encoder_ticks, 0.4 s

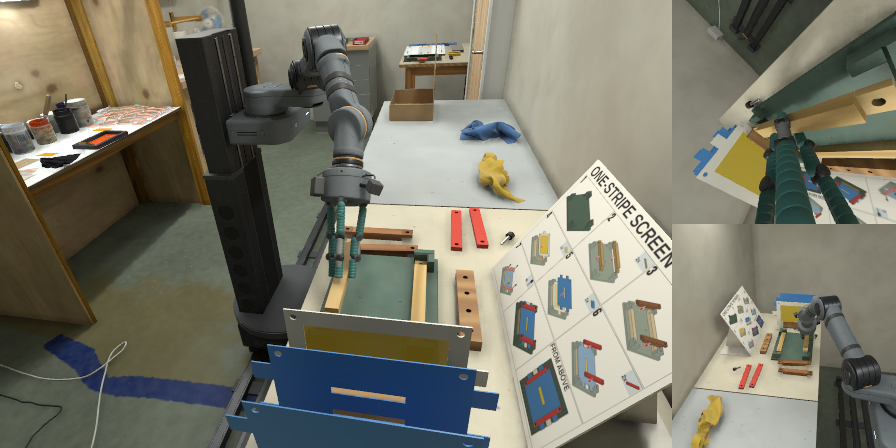R joints 7 57 60 71 141 -24 -19, 424 -614 81, 1 -60 -80, -1 80 -60, 30. Torso joints 772. Base. Camera 583 -1224 572, -22 83 -52, 97 21 -7
2123,2700,2731,2851,3649,1771,1826,30,772,0,0,2048

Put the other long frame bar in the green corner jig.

2105,2718,2764,2830,3616,1780,1855,20,772,0,0,2048
